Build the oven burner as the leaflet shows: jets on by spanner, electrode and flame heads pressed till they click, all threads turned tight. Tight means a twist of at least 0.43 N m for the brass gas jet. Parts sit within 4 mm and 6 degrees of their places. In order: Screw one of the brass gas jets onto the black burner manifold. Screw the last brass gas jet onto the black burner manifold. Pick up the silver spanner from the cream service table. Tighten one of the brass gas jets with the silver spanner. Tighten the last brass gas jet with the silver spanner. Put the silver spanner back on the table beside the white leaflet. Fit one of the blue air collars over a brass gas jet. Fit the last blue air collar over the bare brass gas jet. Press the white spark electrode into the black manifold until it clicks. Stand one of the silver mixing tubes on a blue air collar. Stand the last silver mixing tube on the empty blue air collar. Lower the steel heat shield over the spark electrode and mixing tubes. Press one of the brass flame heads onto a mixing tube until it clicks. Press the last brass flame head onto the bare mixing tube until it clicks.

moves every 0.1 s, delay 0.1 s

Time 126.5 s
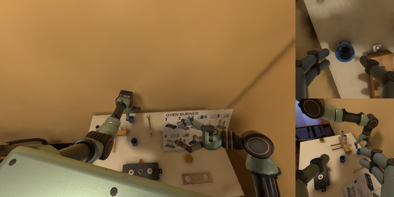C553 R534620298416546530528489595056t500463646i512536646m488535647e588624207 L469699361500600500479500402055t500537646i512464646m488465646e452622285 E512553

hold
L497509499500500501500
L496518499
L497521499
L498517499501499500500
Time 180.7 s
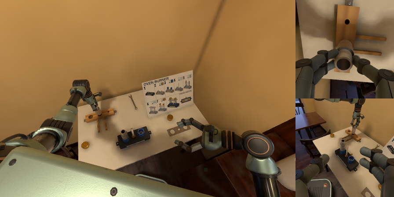C553 R534620298416546530528489595056t500463646i512536646m488535647e588624207 L405684371500600501539501408023t500520645i512481646m488479647e414611293 E512553

L521449501
L534453502
L550466504500499500500
L564483505
L568493506499499500500
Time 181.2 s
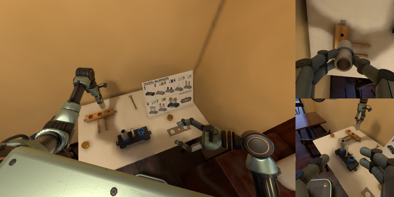C553 R535620298416546530528489595056t500463646i512536646m488535647e589624207 L422665373500600501540501408023t500520645i512481646m488479647e416612292 E512553

L569497506
L567498505500499500500
L566498504
L565498504500499500500
L561498504
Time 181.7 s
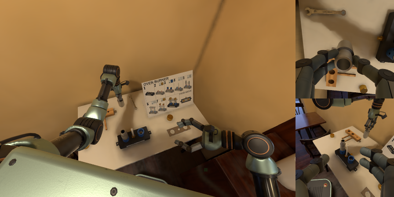C553 R534620298416546530528489595056t500463646i512536646m488535647e588624207 L459664377500600500541500409023t500520645i512481646m488479647e447614298 E512553

L554498504
L543499503
L529499502500499499500
L516499500
L506498500
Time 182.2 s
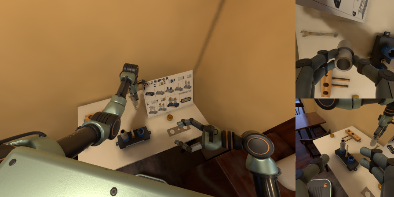C553 R534620298416546530528489595056t500463646i512536646m488535647e588624207 L478664379500600500542500409023t500520645i512481646m488479647e459610301 E512553

L500498499
hold
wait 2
B499500500
B493496502
B482489505
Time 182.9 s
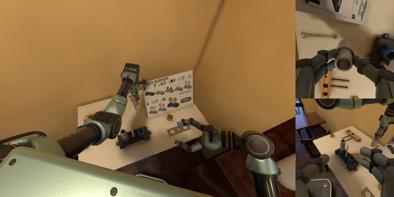C553 R534620298416546530528489595056t500463646i512536646m488535647e588624206 L479664379500600500542500409023t500520645i512481646m488479647e460610300 E512553

B468481509
B456475512
B450471514
B446468515
B448469514
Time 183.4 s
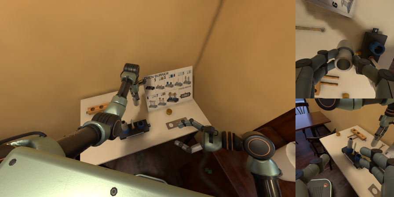C553 R534620296416546529528489595056t500463646i512536646m488535647e589623205 L479664377500600500542500409023t500520645i512481646m488479647e460610299 E512553

B454472513
B465479510
L499501504500500500500 B477487507
Lt500485495m500514495 B489494503
hold
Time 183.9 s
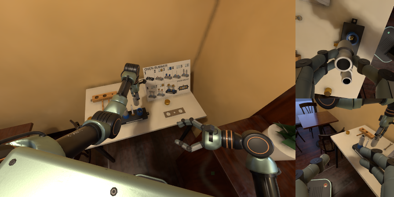C552 R534620299416545530528489595056t500463646i512536646m488535647e587624209 L479664380500600501542501409023t500520645i512481646m488479647e459610303 E512553

hold
hold
hold
hold
hold
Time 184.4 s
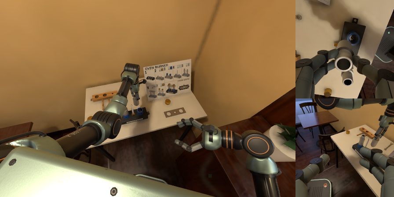C553 R534620297416546530528489595056t500463646i512536646m488535647e588624206 L479664378500600500542500409023t500520645i512481646m488480646e460610300 E512553

hold
hold
hold
hold
L503503493
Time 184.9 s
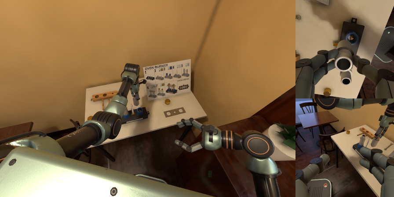C553 R534620298416546530528489595056t500463646i512536646m488535647e588624207 L480664379500600500542500409023t500520645i512481646m488480646e460610301 E512553

L506508487
L507511483
L505509485
L502505490
hold
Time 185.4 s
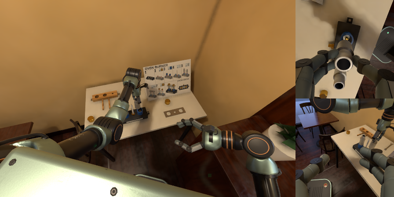C553 R534620298416546530528489595056t500463646i512536646m488535647e588624207 L482669374500600500542500409023t500520645i512481646m488480646e462613297 E512553

hold
hold
L506504501
L511510502500501500500
L509511501
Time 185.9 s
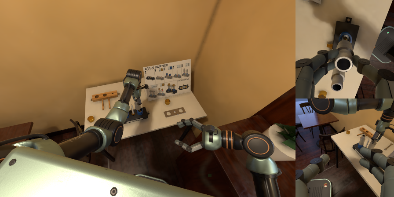C553 R534620298416546530528489595056t500463646i512536646m488535647e588624207 L483670373500600500542500409023t500520645i512481646m488480646e462613296 E512553

L503509500
L500507499
L499507499501500500500
L498508498
L499509499
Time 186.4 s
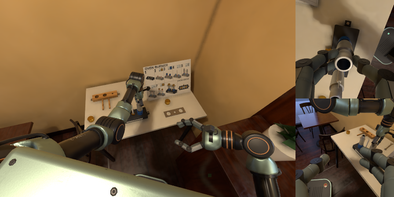C553 R534620298416546530528489595056t500463646i512536646m488535647e588624207 L485676374500600500541500409023t500520645i512481646m488480646e464612297 E512553

L499506499
hold
hold
hold
L499500499t500492498i500506498m500507498
Lt500499500i500501500m500501500
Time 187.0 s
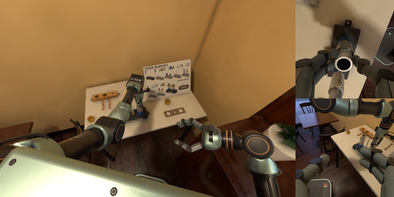C553 R534620298416546530528489595056t500463646i512536646m488535647e588624207 L485678374500600501541501409023t500520645i512481646m488480646e463612297 E512553

Lt500501500i500498500m500498500
Lt500502500i500497500m500497500
Lt500503500i500496500m500496500
Lt500507500i500492500m500493500
Lt500507499m500495500
Li500495500
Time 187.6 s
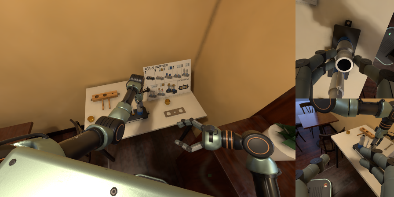C553 R534620298416546530528489595056t500463646i512536646m488535647e588624207 L485679374500600501541501409033t500526646i512476647m488475647e463612297 E512553

Lt500502500
Lm500499500
L500492499
L500481499
L500474499
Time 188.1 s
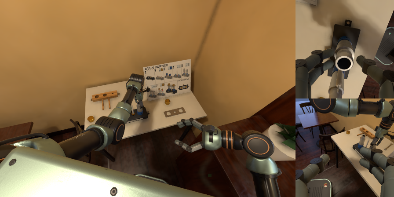C553 R534620298416546530528489595056t500463646i512536646m488535647e588624207 L485677374500600501541501409042t500530646i512472647m488471647e463612297 E512553

L499476499
L499482499
L500490499
hold
hold
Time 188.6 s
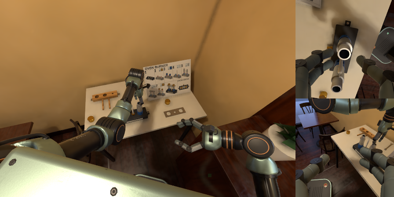C553 R534620298416546530528489595056t500463646i512536646m488535647e588624207 L485668374500600501541501409042t500530646i512472647m488471647e464612297 E512553

hold
Rt500498501i500502501m500502501 L499499499
Rt500489502i500511502m500512502
Rt500477503i500525503m500520502
Rt500467500i500528501m500531500
Rt500473498i500526498m500528498
Rt500485497i500516497m500518497
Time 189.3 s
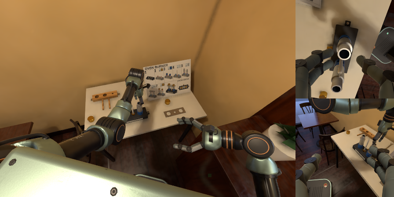C553 R534620298416546530528489595100t500440649i512558650m488556650e588624207 L485668374500600501541501409042t500530646i512471647m488471647e464612297 E512553

Rt500495498
hold
hold
Rt500508500i500492500m500492500 L495491490501503496500
Rt500512500i500488500m500488500 L491481479502507492500
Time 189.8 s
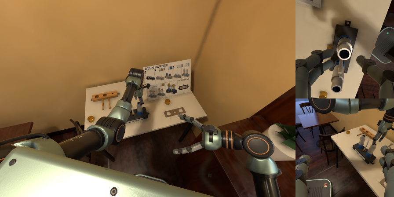C553 R534620298416546530528489595126t500425646i512573647m488574647e588624207 L485668374500600501541501409042t500530646i512471647m488471647e463614295 E512553

Ri500490499m500489499 L487473468504511489500
Rt500508499i500491499m500490499 L484468463506513487500
Rt500506499i500490499m500489500 L483465459507514485500
Rt500506499i500489499m500487500 L483464458507514484500
Rt500506500i500488500m500487500 L487465457506514484500
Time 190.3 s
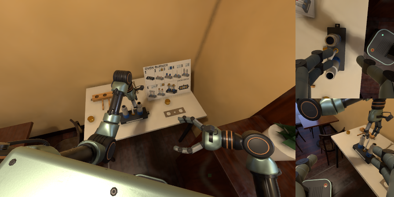C553 R534620298416545530528489595100t500440646i512557647m488556646e588624207 L480655359520598508524503403042t500530646i512471647m488471647e453624281 E512553

Rt500507500i500487496m500488495 L491465455506515483500
Rt500508500i500487491m500488489 L498466454505514481500
Rt500509500i500493493m500494493 L505468454503513480500
Rt500509497i500496493m500496493 L513470453501512479500
Rt500509493i500497495 L519473454500511478500
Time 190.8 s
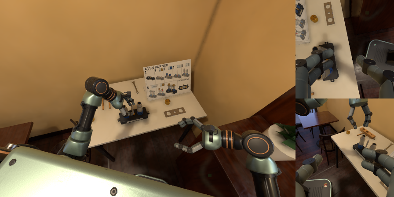C553 R534620298416546530528489595069t500451646i512538639m488537638e588624207 L478637337550586510502511401042t500530646i512471647m488471647e425626266 E512553

Rt500509490i500498497 L525476456498509477500
Rt500505493 L528478458497508477500
Rt500504495 L529480461497508478500
Rt500501502i500498499m500497499 L527482465498507480500
Rt500498502i500500499m500499500 L522485471498505484500
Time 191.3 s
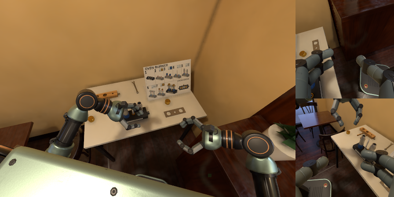C553 R535620298416546530528489595054t500464635i512535635m488535635e588624208 L493624313581559497489511401042t500530646i512471647m488471647e412624250 E512553

Rt500500499 L515489479499503488500
Rt500501496i500501500m500501500 L508494488499502493500
Rm500501500
hold
hold
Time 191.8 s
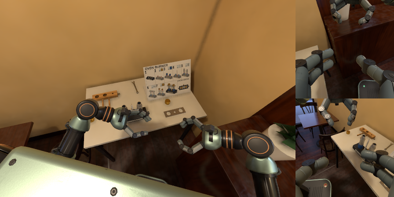C553 R534620298416546530528489595054t500464634i512535634m488534634e588624208 L499620306588546493487511402042t500530646i512471647m488471647e415625245 E512553

hold
hold
hold
R499499498
hold
hold
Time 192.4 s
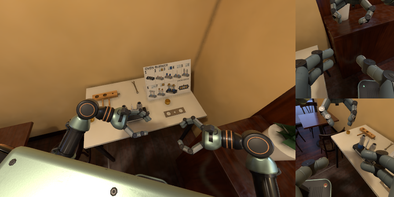C553 R534620298416546530528489595054t500464633i512535634m488535634e588624208 L499620306588546493486511402042t500530646i512471647m488471647e415625245 E512553

hold
B500500502
B501499509
B502499520
B503498531
B504498542
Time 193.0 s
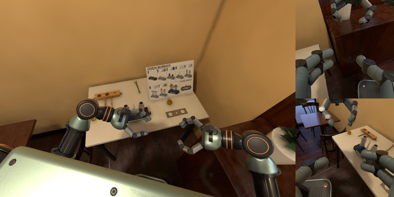C553 R534620298416546530528489595054t500464633i512535634m488535634e588624208 L499620306588546493486511402042t500530646i512471647m488471647e414625245 E512553

B505497552
B505497562
B506496568
B507496574
B507496580
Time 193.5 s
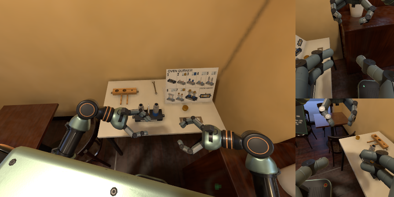C553 R534620298416546530528489595054t500464633i512535634m488535634e587624205 L499620306588546493487511402042t500530646i512471647m488471647e415625247 E512553

B507496583
B508496585
B508495585
B507496581
B507496577
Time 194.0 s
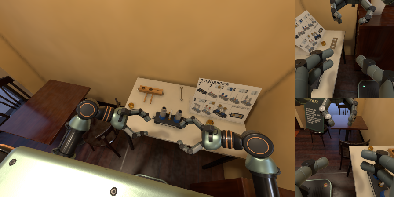C553 R534620298416546530528489595054t500464633i512535634m488535634e587624205 L499620306588546493487511402042t500530646i512471647m488471647e415625247 E512553

B507496572
B506496566
B505497559
L500499498 B505498550
B504498539
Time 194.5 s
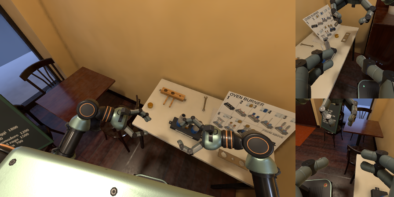C553 R534620298416546530528489595054t500464633i512535634m488535634e587624206 L499620306588546493487511402042t500530646i512471647m488471647e415625246 E512553

B502498528
B501499517
hold
hold
hold
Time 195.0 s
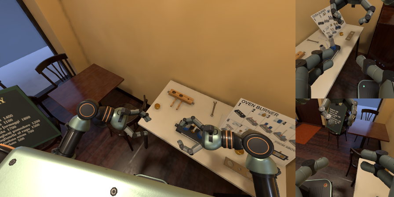C553 R534620298416546530528489595054t500464633i512535634m488535634e588624208 L499620306588546493486511402042t500530646i512471647m488471647e415625245 E512553

hold
R510504506499501496500
R521509513498502491500
R533515521496504485500
R540518525496505482500
